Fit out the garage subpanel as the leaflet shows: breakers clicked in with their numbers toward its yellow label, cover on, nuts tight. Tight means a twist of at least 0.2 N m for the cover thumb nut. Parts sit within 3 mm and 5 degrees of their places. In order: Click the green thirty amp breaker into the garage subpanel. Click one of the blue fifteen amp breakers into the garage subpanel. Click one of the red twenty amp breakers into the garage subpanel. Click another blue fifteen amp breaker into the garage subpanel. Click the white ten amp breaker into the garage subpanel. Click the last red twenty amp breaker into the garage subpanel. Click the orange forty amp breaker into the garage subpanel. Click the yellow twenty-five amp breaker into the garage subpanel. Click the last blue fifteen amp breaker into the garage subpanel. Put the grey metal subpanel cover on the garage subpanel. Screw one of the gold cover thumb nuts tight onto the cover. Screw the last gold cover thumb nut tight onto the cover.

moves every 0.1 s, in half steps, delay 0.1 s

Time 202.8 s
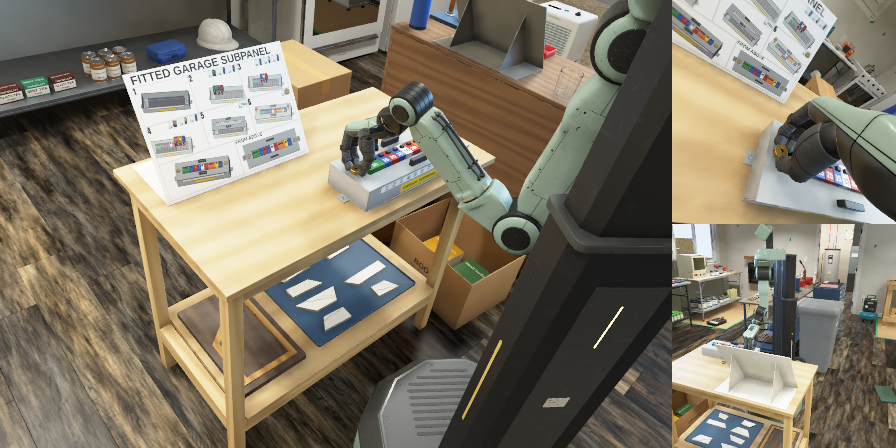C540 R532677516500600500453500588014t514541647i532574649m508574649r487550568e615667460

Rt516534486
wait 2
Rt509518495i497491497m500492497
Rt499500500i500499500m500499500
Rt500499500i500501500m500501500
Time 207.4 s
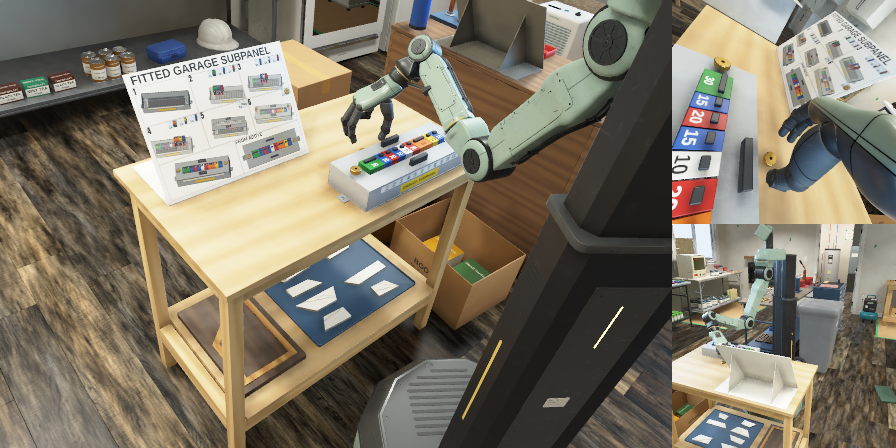C540 R541683564500600500402500480061t520516649i531596650m508596650r487548580e604654502

hold
R500514500t500504500i500497500m500496500
R500528500t500507500i500493500m500492500
R500534500t500510500i500490500m500490500
R500536500t500511500i500489500m500489500
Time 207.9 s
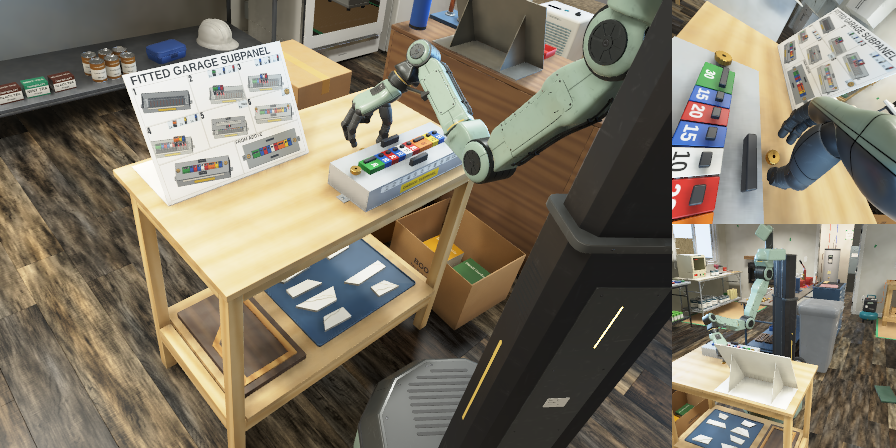C540 R541688564500600499402500480047t520522649i531589650m508589650r487548580e604654501

R500532500t500510500i500489500m500489500
R502524499t500510500i500489500m500489500
R502514499t500510500i500490500m500494500
R500508500t500510500i500495500m500494500
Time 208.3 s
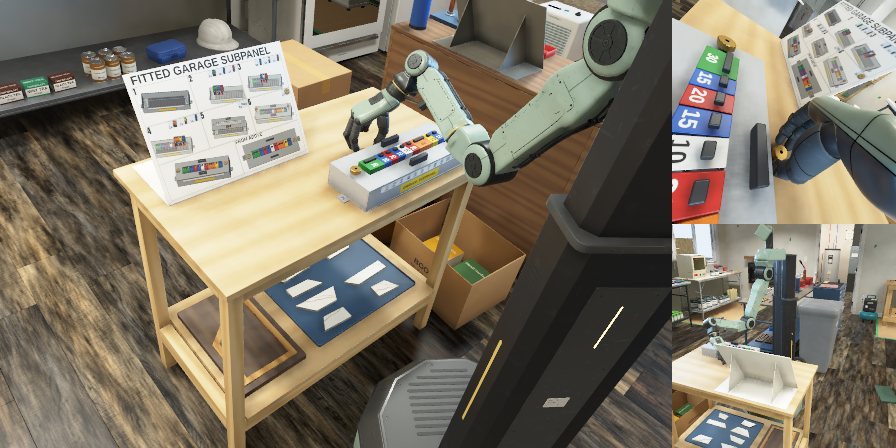C540 R541693564500600499402500480024t520533649i531577650m508576650r487548580e605655500

R500504500t500499500i500498500m500498500
Rt500504498i499497499m500496498r500500499
Rt501510496i499495498m499494497r500500496
Rt501515496i499493498m499493497
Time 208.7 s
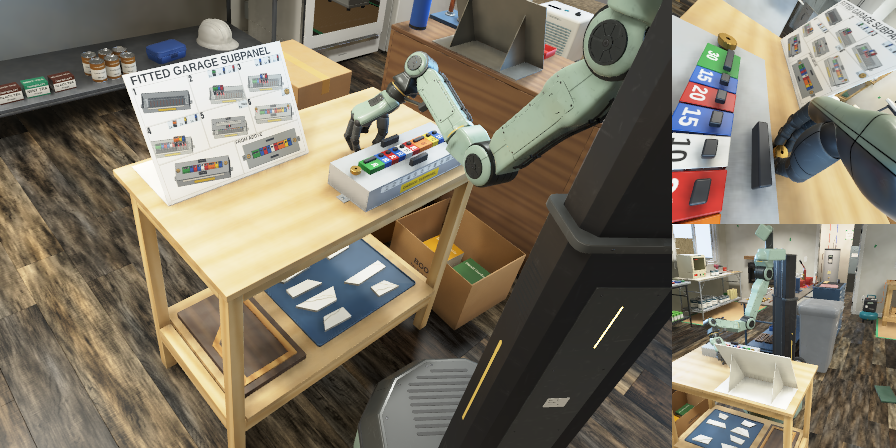C540 R541694564500600500402500480018t520536648i531573650m508574650r487549578e605655499

R501498502i499494498r500500496
R503480501t501515496i499493498m500493497r500500497
R506458501502502499500t501514496r500500497
R521436505502508499500r500501497
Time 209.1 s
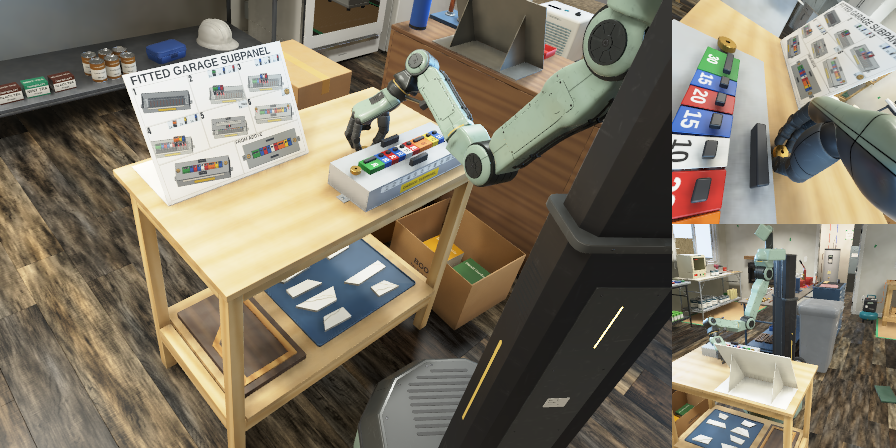C540 R541689564501600500402501481017t520537648i531573650m508574650r487549573e605655500

R543424510500514500500
R571426515498524501500r500501497
R593440519498532501500
R607456519500536500500r500501497
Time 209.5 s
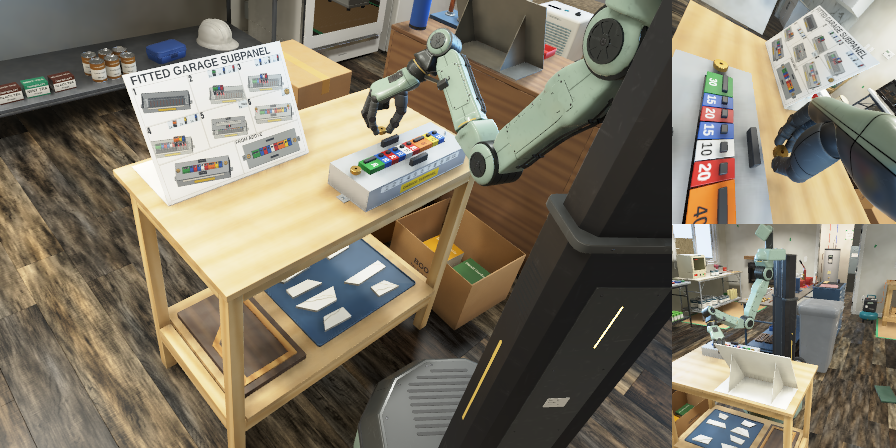C540 R556674567500600500400500498017t520537648i531573650m508574650r487550570e610656500

R614470519499538498500
R616482518499540498500
R614486519499540498500r500501499
R604494518499534498500
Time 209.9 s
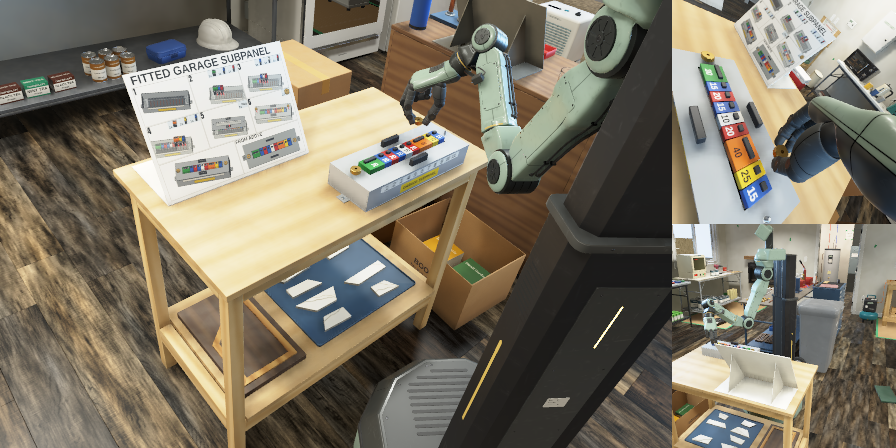C540 R581669571499600501404499528017t520537648i531573650m508574650r487551568e620659496

R589502517499528498500
R563514510501522497500
R538520506501514497500
R519518504
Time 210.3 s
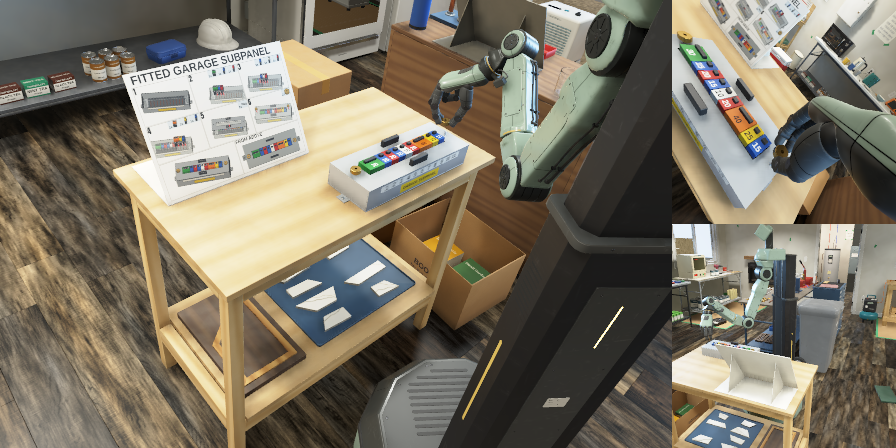C540 R596671574500600501410499543017t520537648i531573650m508574650r487551567e625660493

R506512501499502498500
R500508500
hold
R500500500
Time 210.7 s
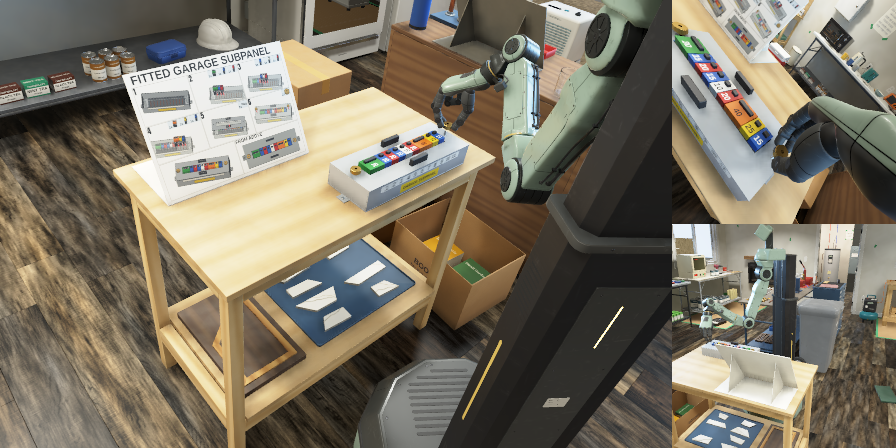C540 R596673574500600500410500544017t520537648i531573650m508574650r487551567e625661492

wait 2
R500502500
R500506500
R499508498
R499508498
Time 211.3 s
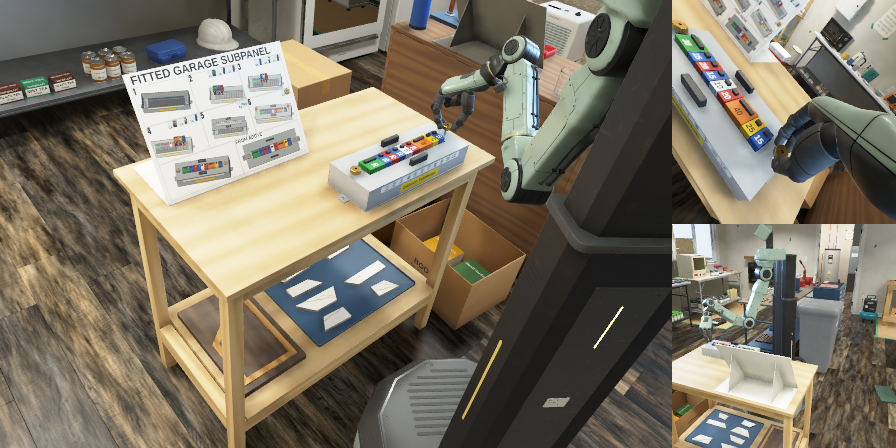C540 R596674574500600500410500544017t520537648i531573650m508574650r487551567e625661492

R500508500
R500510500500502500500
R500510500500512500500
R500508500501526502500
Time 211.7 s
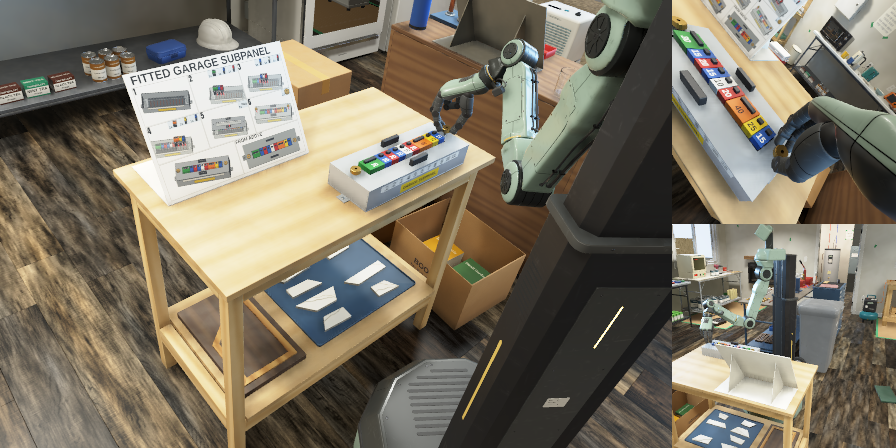C540 R596676574500600500411500546017t520537648i531573650m508574650r487551567e625661491

R500506500501538502500
R500504500500544500500
R500502500500536500500
R500502500502524499500
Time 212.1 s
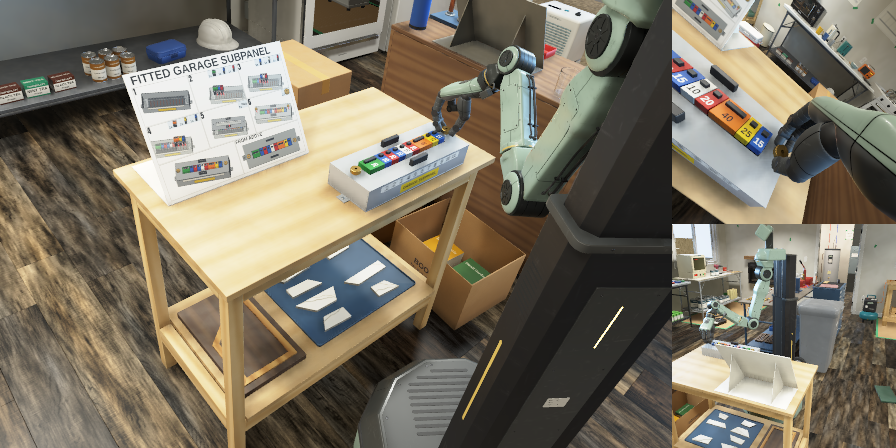C540 R596677574499600500428500569017t519537648i531573650m508574650r487551567e624663484

R500502500502512499500
R500502500500504500500
hold
hold
R501500502t500507498i499496499m500497499
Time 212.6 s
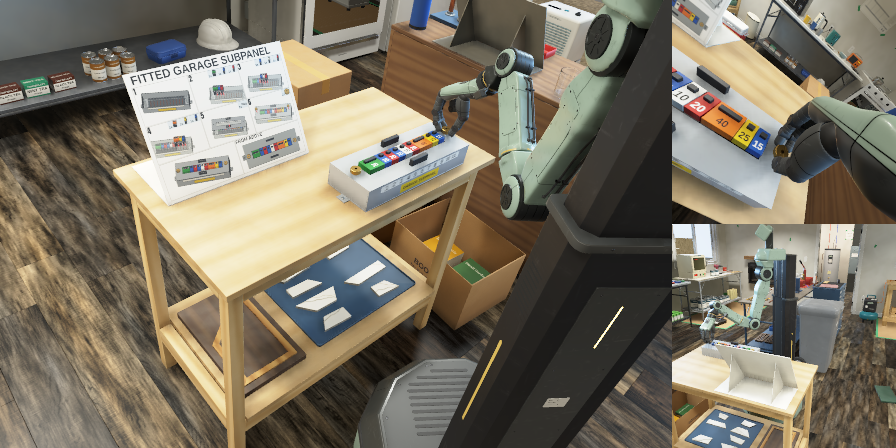C540 R596677574500600501434499575017t519537648i531573650m508574650r487551567e624664481

R501498502t500501500i500500501m500499500
R501496502t500499500i500501500m500501500
R499496503
R494498509i500501499m500501499
R485498513t500500499i500501500m500502500
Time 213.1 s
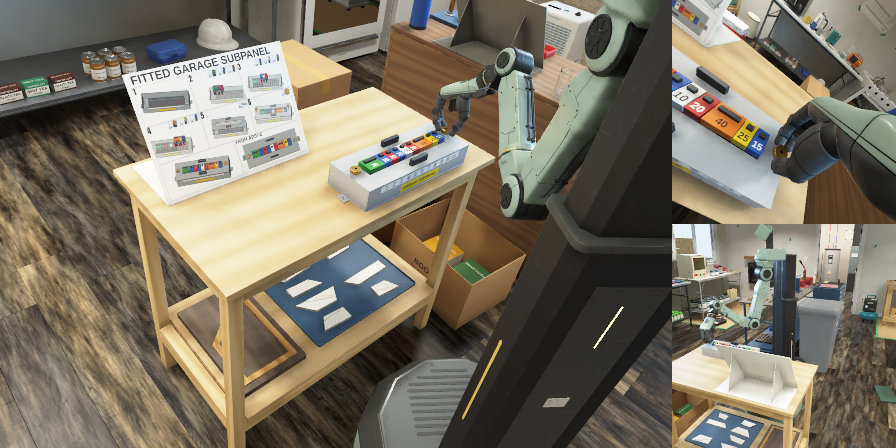C540 R596676574500600500433500575021t519534649i531575650m508575650r487551567e624664482

R471498508t500498499i500505500m500505500r500500501
R461500503t500499499i500507500m500507500r500498506
R460500513i500506500r500497508
R468500527500500500500t502508499r500498508
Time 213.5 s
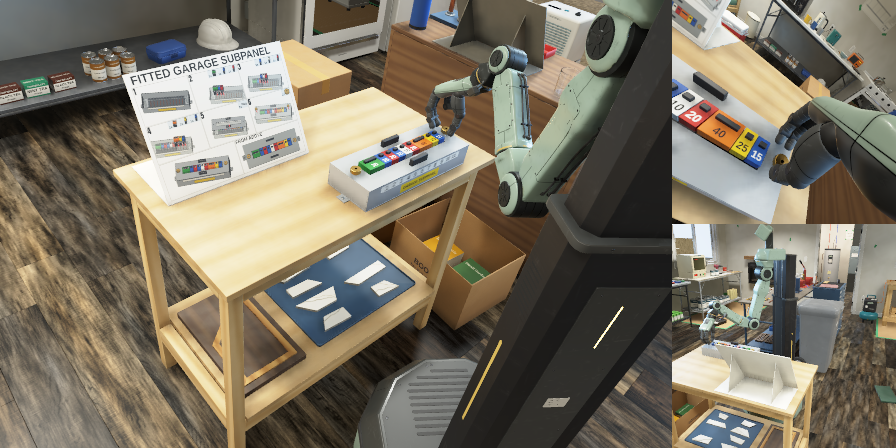C540 R591676576500600500434500575039t518521649i531579650m508580649r487551569e622664483

R485500539t500512498r500499506
R505498543t496513498
R528500534t492509499r500500502
R542500520t491503500
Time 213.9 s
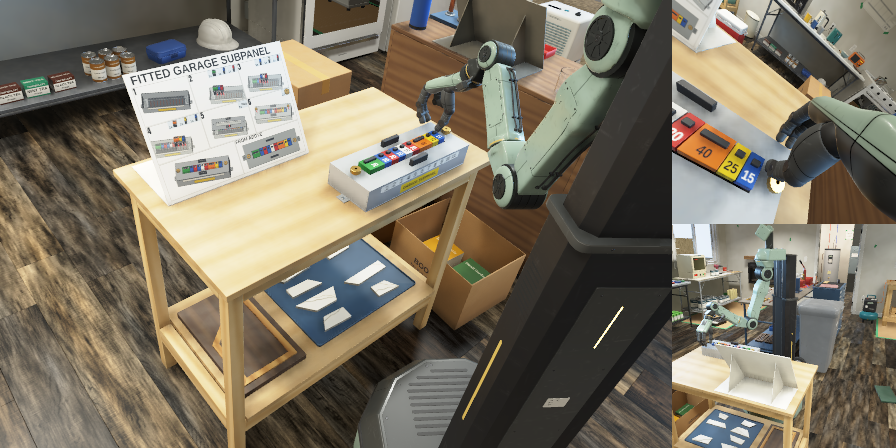C540 R588676583500600500434500575030t523533647i531582650m508583649r487548579e621661491

R540500492t496500500r500500501
R529498471t499497501
R507500461t502496501
R490502461t503495501
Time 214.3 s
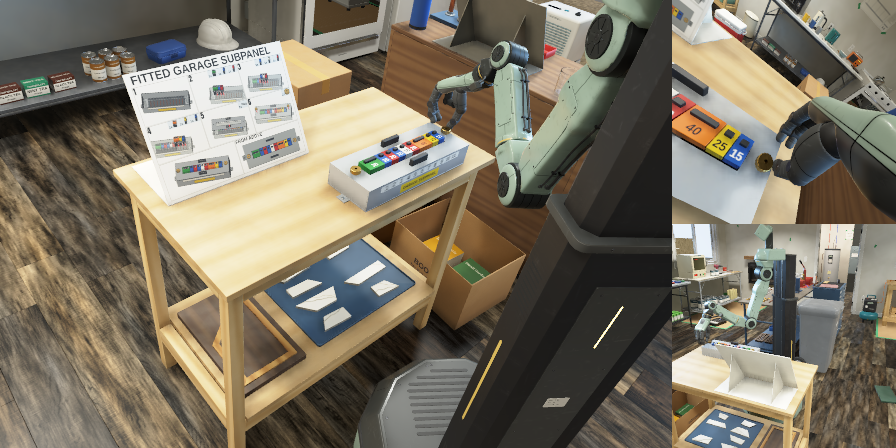C540 R596676582500600500434500575029t516534647i531582650m508583649r487548580e624662488

R472502470t506496501
R458502485t508500501
R456500506t509504500
R465500526t507509499
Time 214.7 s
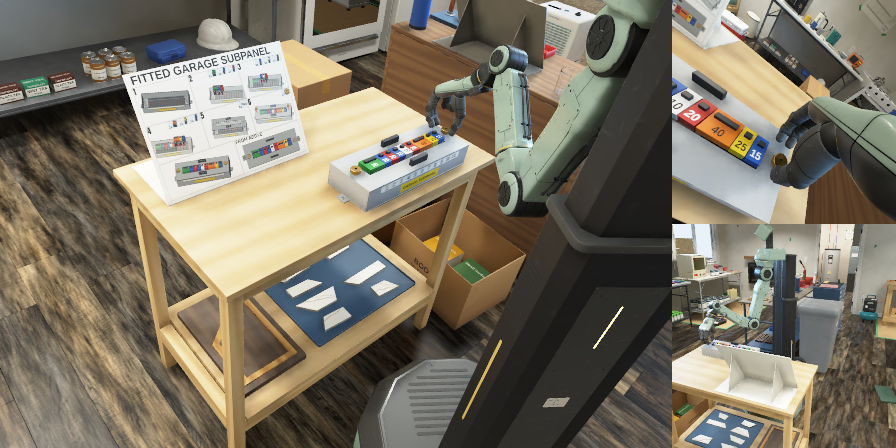C540 R591676576500600500433500575042t519521650i531582650m508583649r487548580e622663484

R487500541t502511499
R505500543t498510499
R527500532t494507499
R541500518t493502499
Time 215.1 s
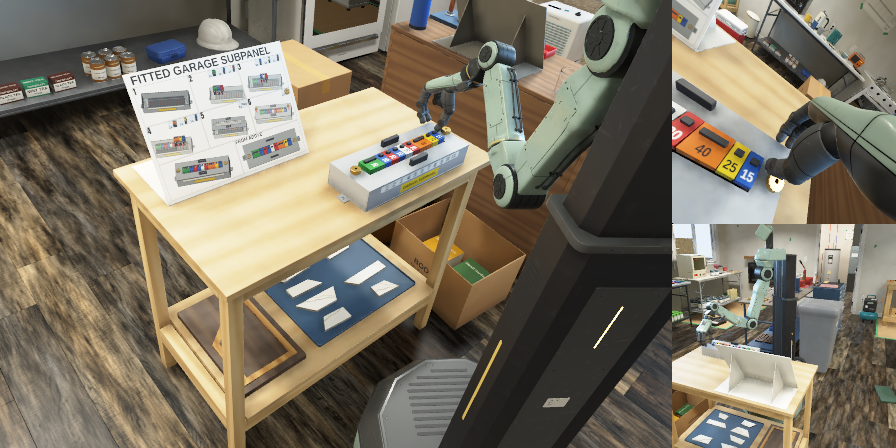C540 R588676583500600500434500575029t525534648i531582650m508583649r487548580e621661490

R540500495t495499500
R528500474t496496501
R507500461t498495501
R489502459t501493501
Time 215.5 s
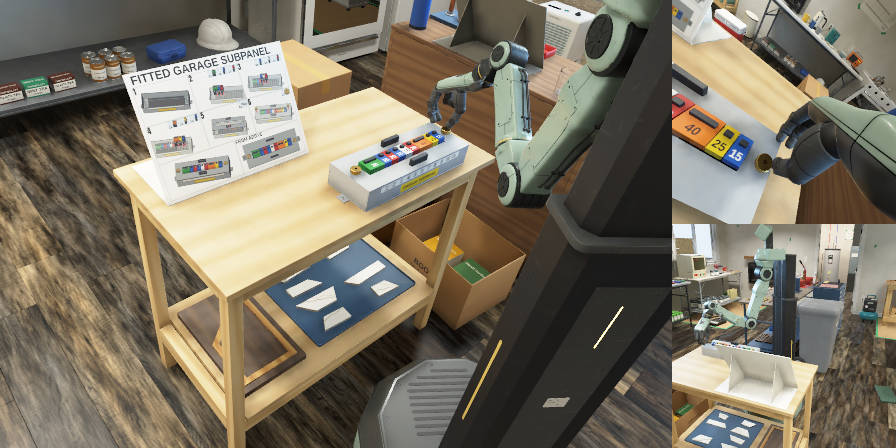C540 R596676582500600500434500575027t518536647i531582650m508583649r487548580e624662488

R471502469t505493501
R460500484t509497501
R457500508t510503501
R465500526t507508500
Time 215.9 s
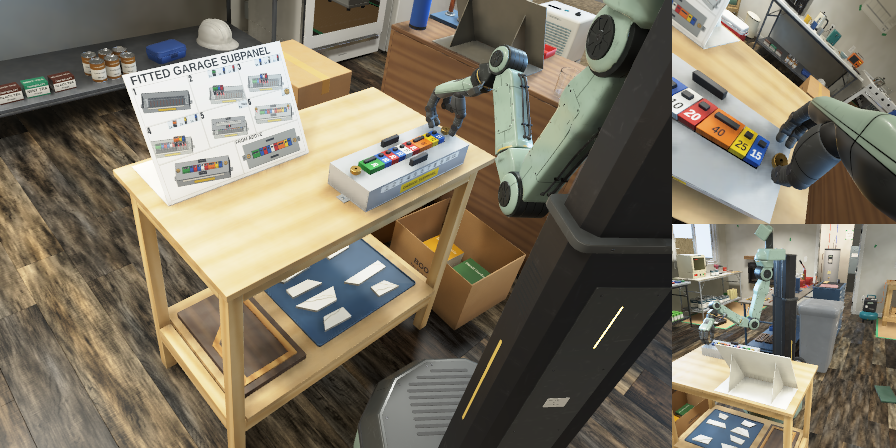C540 R591676576500600500433500575042t518521649i531582650m508583649r487548580e622663484

R484500540t503511499
R505500543t498512498
R526500535t494509498
R541500521
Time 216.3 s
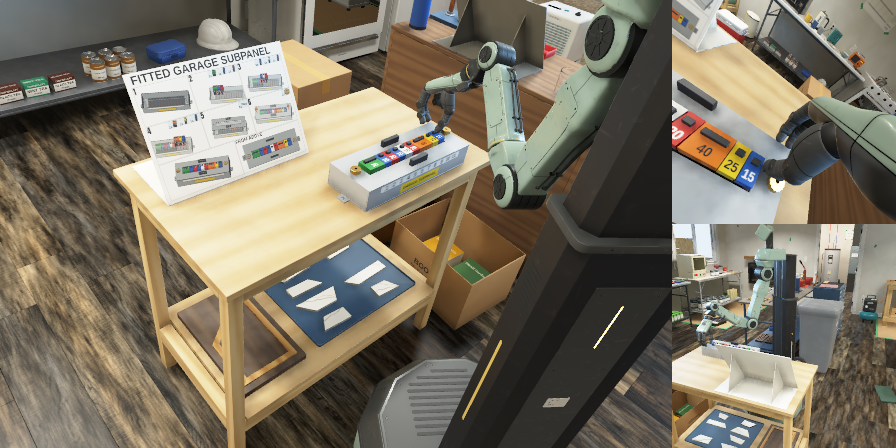C540 R588676583500600500434500575030t528533648i531582650m508583649r487548580e621661490

R541500496t492499500
R531500474t494496501
R509500460t496494501
R489500459t499493502
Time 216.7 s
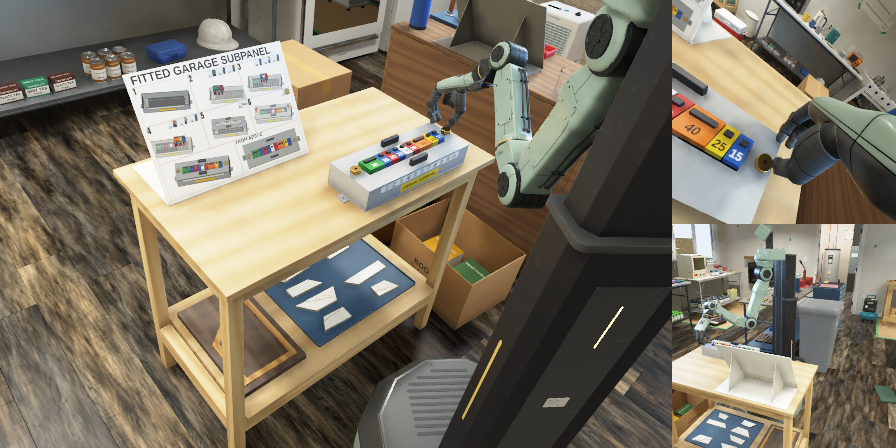C540 R596676581500600500434500575027t516536647i531582650m508583649r487548580e624663486

R471502469t504493502
R459502487t508497501
R457502508t510502500
R466500528t509508500
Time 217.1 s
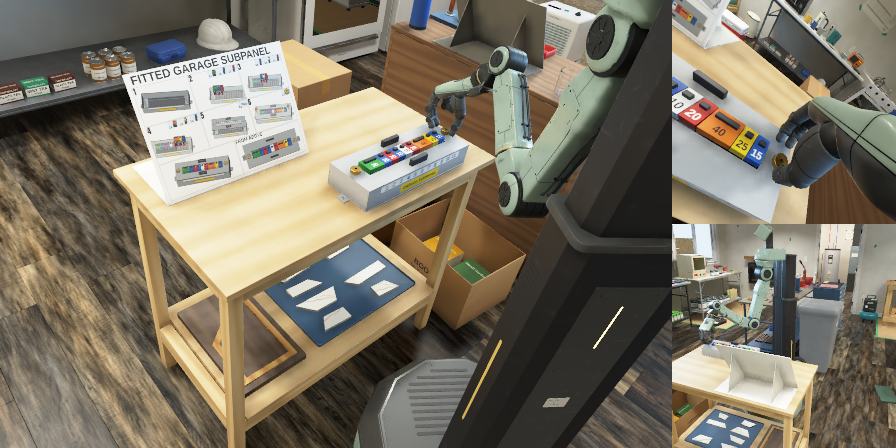C540 R591677576500600500433500575043t516520649i531582650m508583649r487548580e622663484

R484500540t504513499
R503498544t499514498
R525500536t494511498
R540498523t491506499
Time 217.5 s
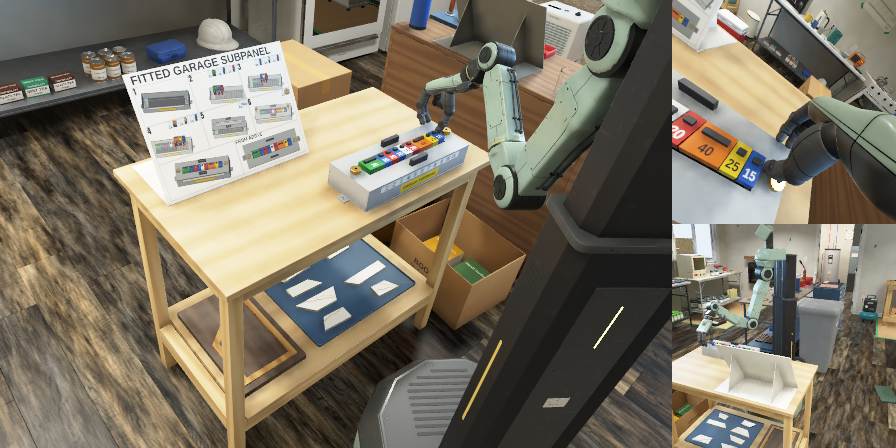C540 R588677583500600500434500575031t529532648i531582650m508583649r487548580e621661490

R542500498t491500500
R531500474t494497501
R510500462t497495501
R493500461t501493501
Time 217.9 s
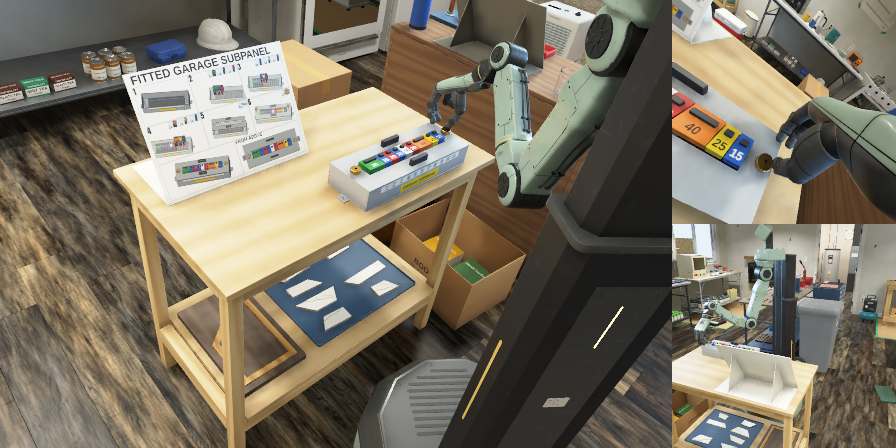C540 R596677581500600500434500575026t515537647i531582650m508583649r487548580e624663486

R489500473t505493501
R490500490t509496501
Rt508499501
R496500501t506502500
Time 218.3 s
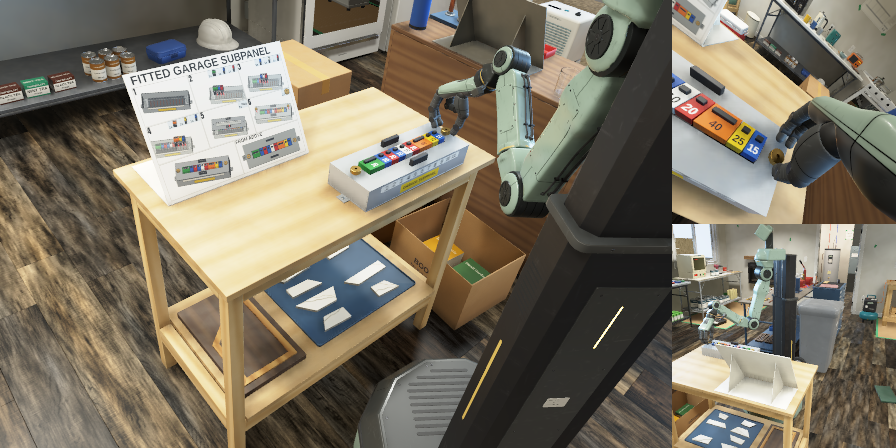C540 R595677576500600500433500575037t518526649i531582650m508583649r487548580e623664483

hold
Rt503505499
R496500501
R481500496t502506499
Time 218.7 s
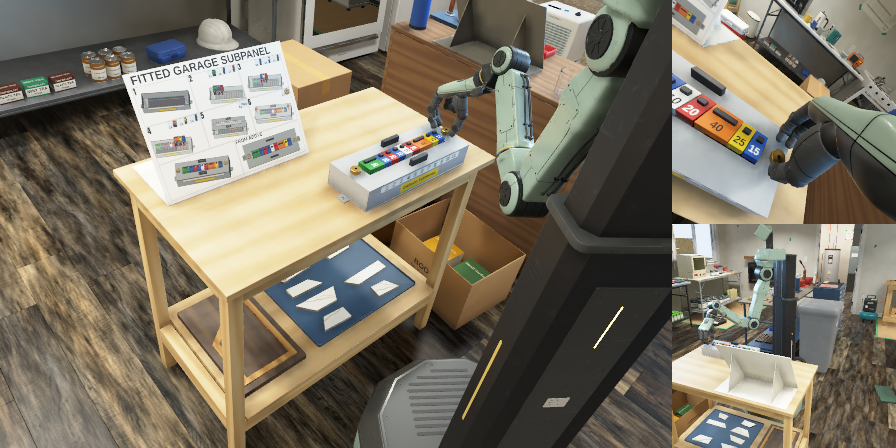C540 R595677576500600500433500575037t521526649i531582650m508583649r487548580e623664483

R464498498
R462498512t501508499
R469498529t499510499
R487500541
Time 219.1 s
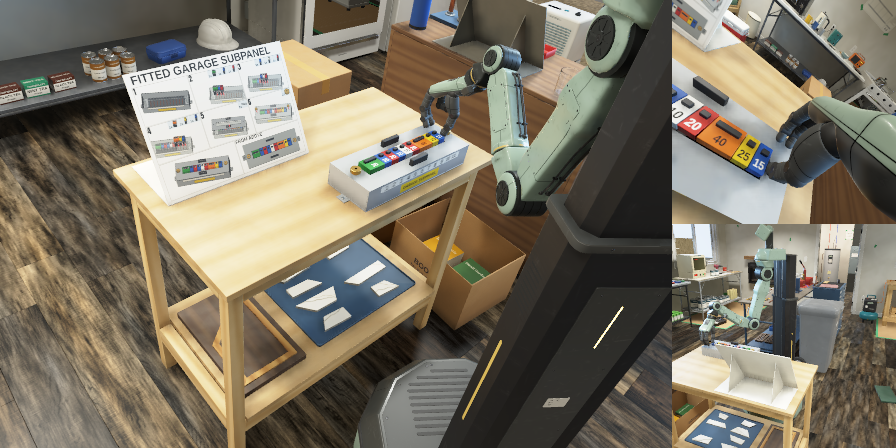C540 R588677577500600500434500575037t524526649i531582650m508583649r487548580e622663484

R507500542t496508499
R529500531t495503500
R538498517t497499500
R537500494t498496500
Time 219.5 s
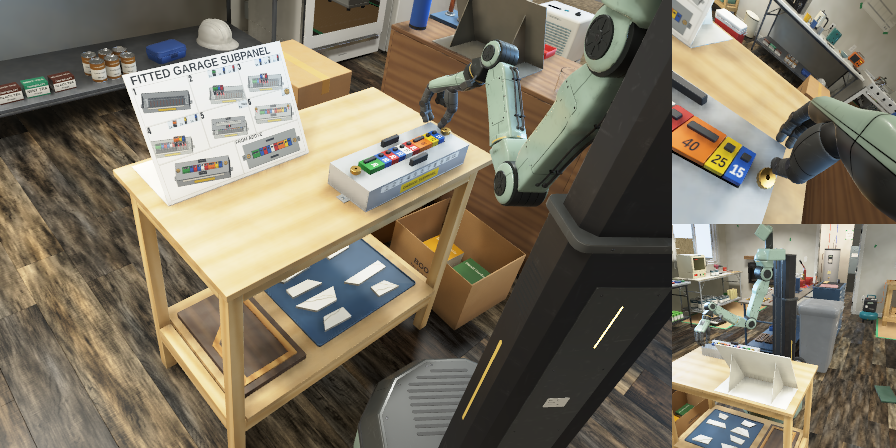C540 R591677584500600500434500575028t520535648i531582650m508583649r487548580e622661490

R528500474t500495500
R509500460
R491500458t502495501
R471502469t505495501
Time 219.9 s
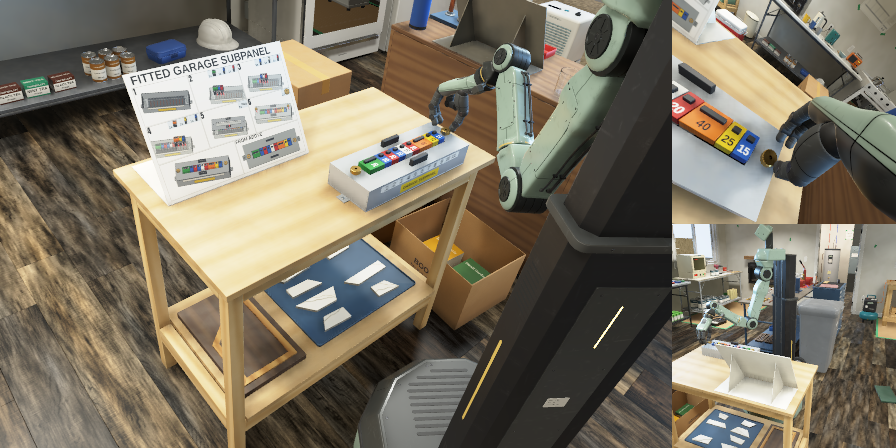C540 R596676579500600501434500575032t514531648i531582650m508583649r487548580e624663486

R459500487t508499501
R457500508t508504500
R466500528t506508500
R485500539t501511499
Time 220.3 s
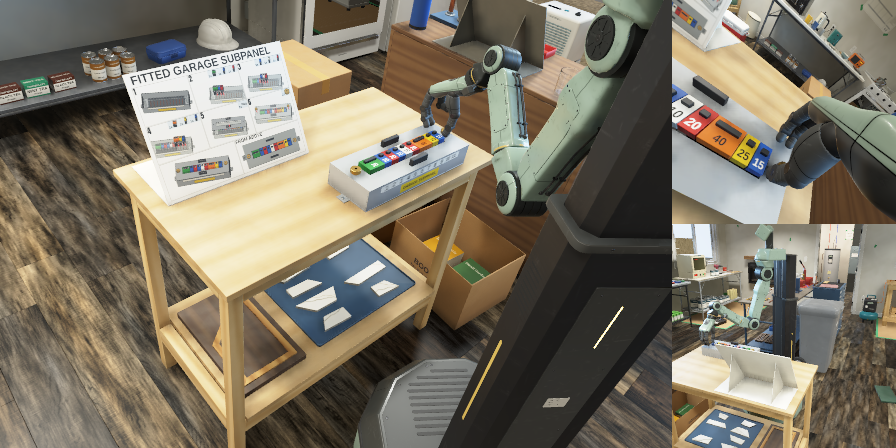C540 R588677578500600500434500575041t525522650i531582650m508583649r487548580e621663485

R505500543t498510499
R527502532t494508499
R541502521t491503499
R540500495t493499500
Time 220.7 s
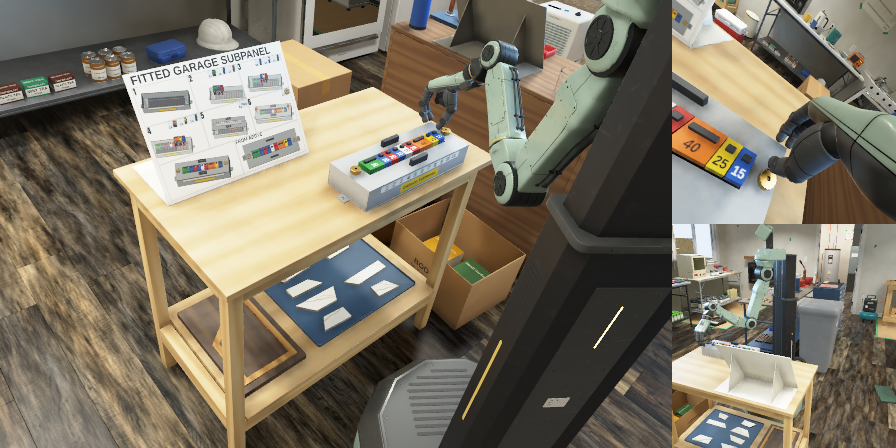C540 R591677584500600500434500575027t524536648i531582650m508583649r487548580e621661490

R530500472t495496500
R509500460t499495501
R489500459t501493501
R472500470t506493501
